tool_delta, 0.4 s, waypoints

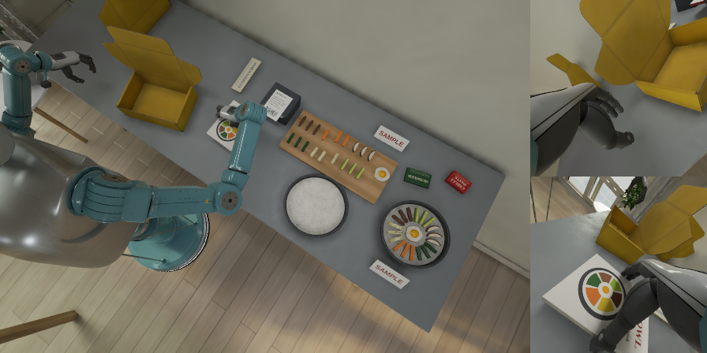R -171 1004 483, -2 100 2, -79 -3 61, 96, tips 16 -22 118, 21 114 120, 4 114 123. L -720 918 660, 3 100 4, -64 6 -76, 42, tips 15 -19 124, 21 -75 125, 4 -76 125. Base. Camera 1066, -4 96 26, 100 5 0

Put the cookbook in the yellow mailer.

R508519430499500510500t498512504i500490503m500492502 L500500500500500501501t500500501i500499500 B500500500
